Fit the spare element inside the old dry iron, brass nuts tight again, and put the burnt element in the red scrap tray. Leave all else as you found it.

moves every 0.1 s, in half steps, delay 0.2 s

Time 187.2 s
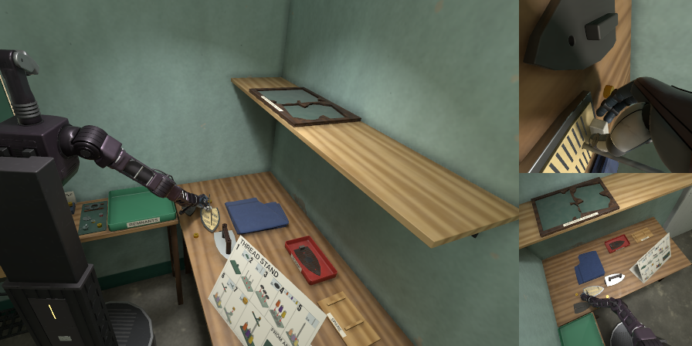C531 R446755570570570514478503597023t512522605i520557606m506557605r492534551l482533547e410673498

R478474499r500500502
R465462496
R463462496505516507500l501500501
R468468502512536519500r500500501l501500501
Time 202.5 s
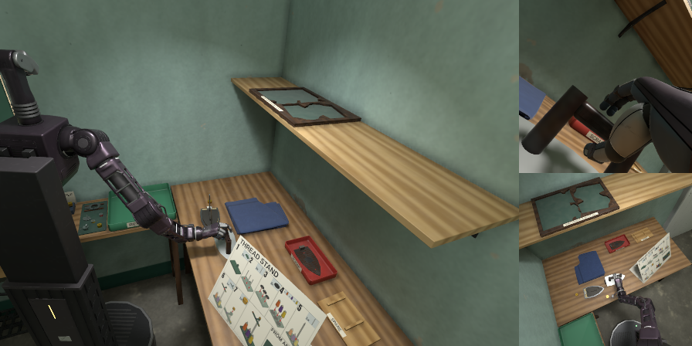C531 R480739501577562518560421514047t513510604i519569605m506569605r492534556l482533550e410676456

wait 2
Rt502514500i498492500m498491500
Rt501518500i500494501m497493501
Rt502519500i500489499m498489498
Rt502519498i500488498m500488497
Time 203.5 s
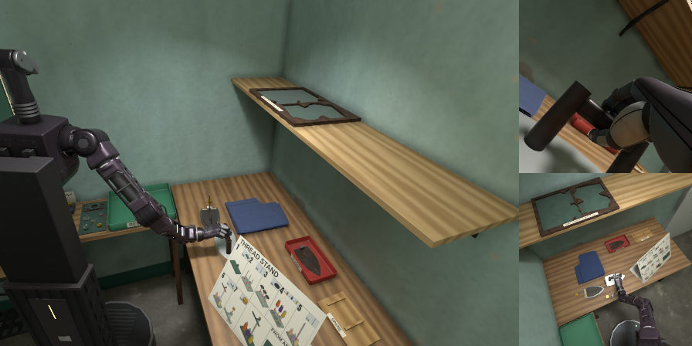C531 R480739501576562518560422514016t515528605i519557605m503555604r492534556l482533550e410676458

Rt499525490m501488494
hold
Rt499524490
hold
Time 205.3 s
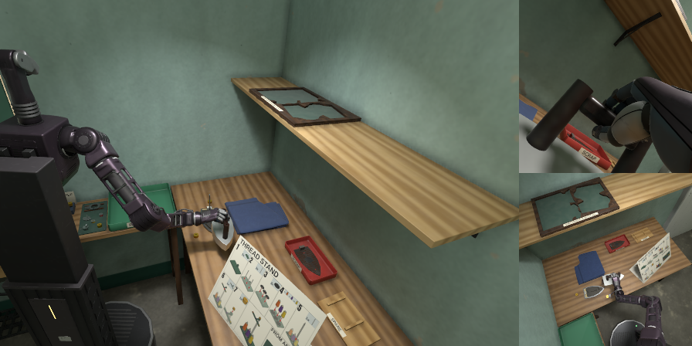C531 R476716508576562516561422514011t513532605i519557605m502554604r492534555l482533550e411670443

R464414569e466540522
R456442584500502500500e458556551
R447466599e449564579
R446486605500502498500e445562595
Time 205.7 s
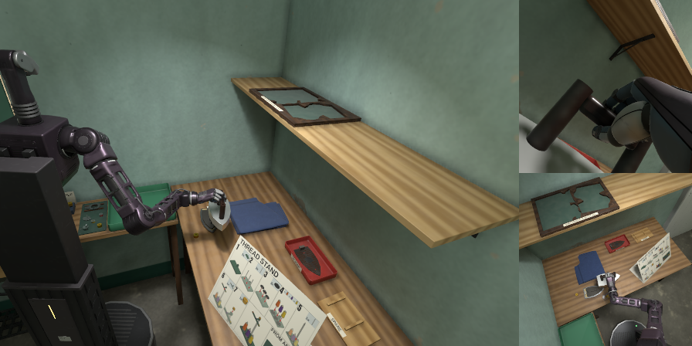C531 R470699521577562516561422512011t513532605i519557605m502554604r492534555l482533550e405676446

R444496607e446554603
R446502603e453538600
R447502595500500500500e449530597
R458512571e457518576
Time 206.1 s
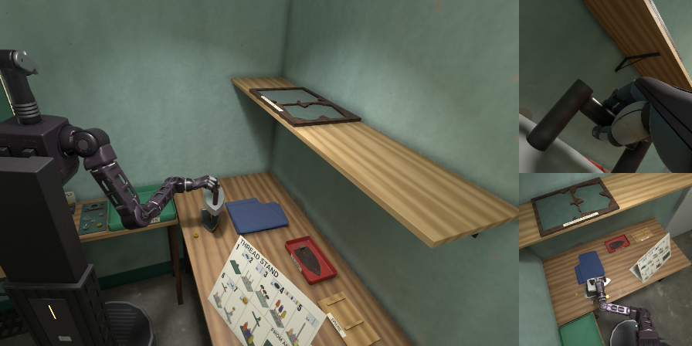C531 R459698542578562514560421512011t513532605i519557605m502554604r492534555l482533550e394687466

R471524548500500500500e472510552
R486538522
R495546505
R498546498
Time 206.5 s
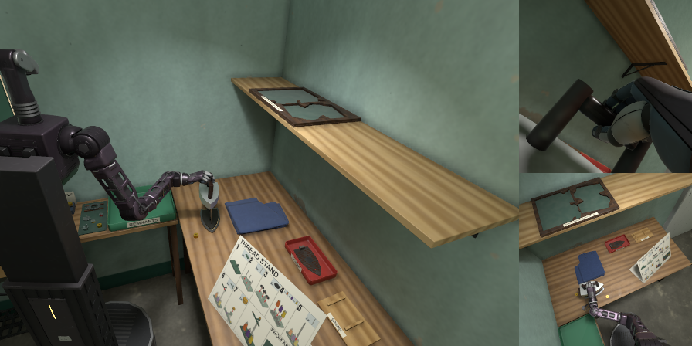C531 R454703553578561514560421511011t513532605i519557605m503554604r492534555l482533550e388690477

R498538498
R496520498
R496506498
hold
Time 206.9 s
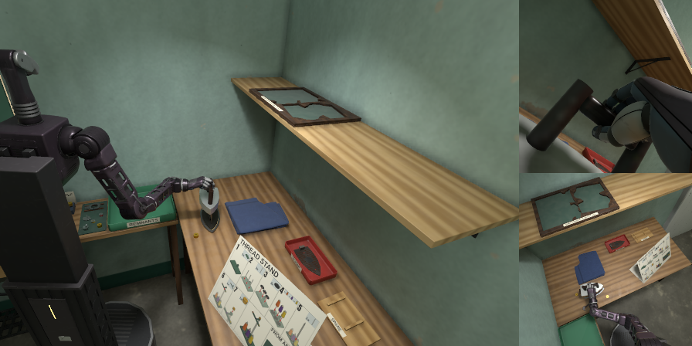C531 R454711552578561514560421511011t513532605i519557605m502554604r492534555l482533550e387690478

hold
hold
hold
R498498498
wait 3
R498500498502498496500
R496504500503496492500
R496506500505496489500
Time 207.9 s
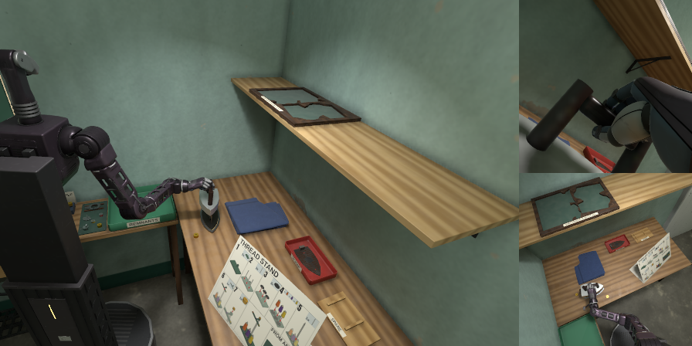C531 R454711552578561514560421511011t513532605i519557605m503554604r492534555l482533550e387690478

R496504500505496489500
hold
hold
hold
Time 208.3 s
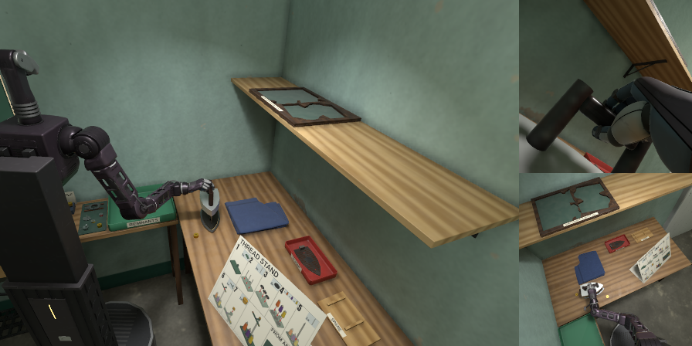C531 R454712553581556518554417511011t513532605i519557605m503554604r492534555l482533550e388690478

R498502498
R496506498502500498500
R496508500
R496508500
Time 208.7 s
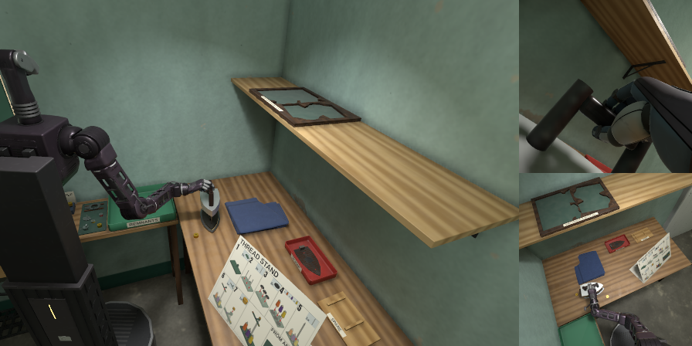C531 R454713552582555518554416511011t513532605i519557605m503554604r492534555l482533550e388690478

R498508500
R498508498
R498508498
R498508498
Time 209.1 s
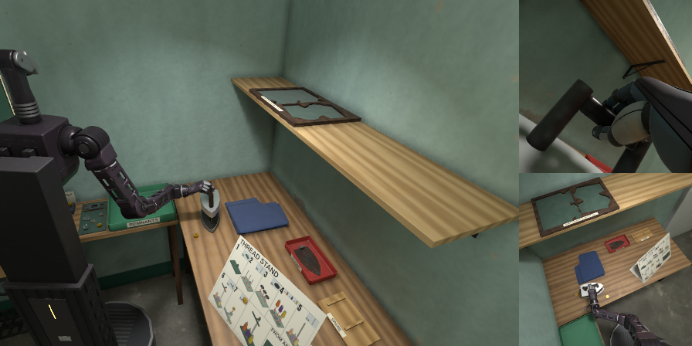C531 R454715553582554518553416510011t513532605i519557605m503554604r492534555l482533550e388690479

R496506500
R496508500
R496508498
R498508498
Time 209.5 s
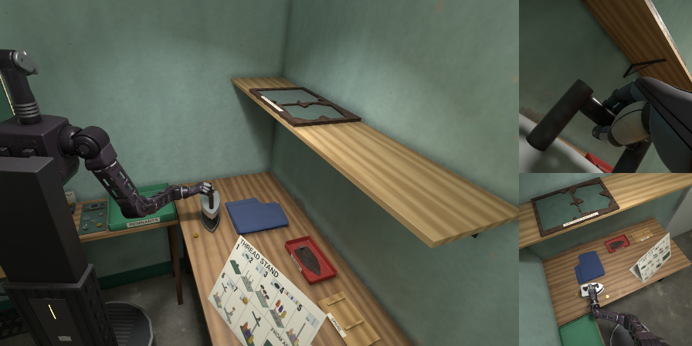C531 R454717553582554518553416510011t513532605i519557605m503554604r492534555l482533550e388690480

R498506498
hold
hold
hold
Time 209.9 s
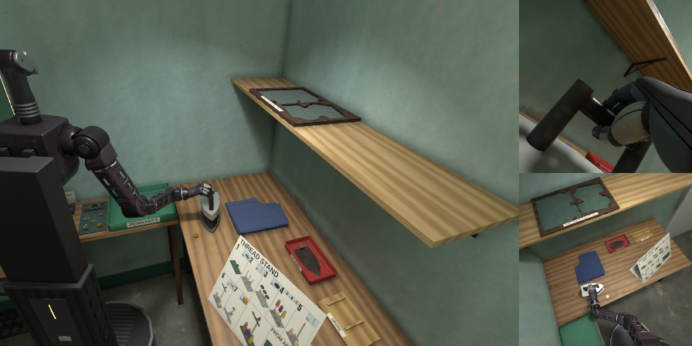C531 R454719552582554518553416510011t513532605i519557605m503554604r492534555l482533550e388689481

R498512500
R498526500498500502500
R496540500
R496544500
R496550498
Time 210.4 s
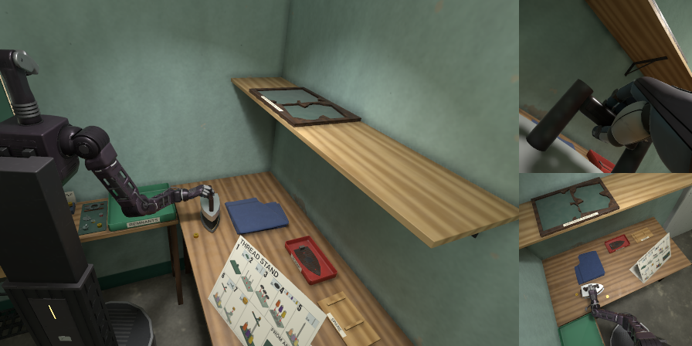C531 R454723553581555518554417511011t513532605i519557605m503554604r492534555l482533550e388689483

R498548500
R498542500
R498530500
R496520498
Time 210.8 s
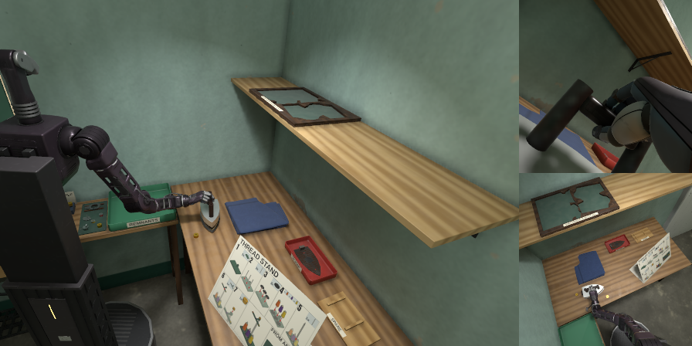C531 R454733553581555518554417511011t513532605i519557605m503554604r492534555l482533550e387688492

R496514498
hold
hold
hold
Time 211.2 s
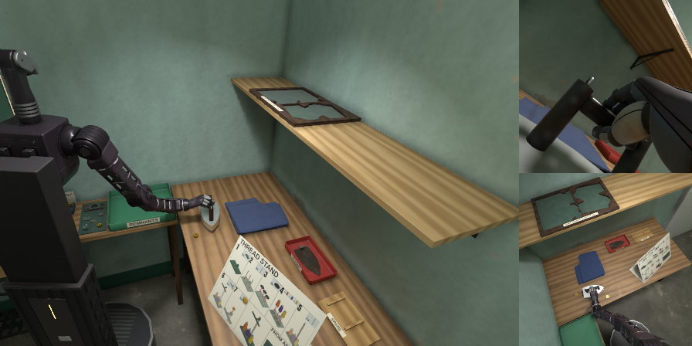C531 R454737553581555518554417511011t513532605i519557605m502554604r492534555l482533550e387686497

hold
R498500498
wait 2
R498502500t501518493i499491498m501491496
Rt500506498i500497499m500497498
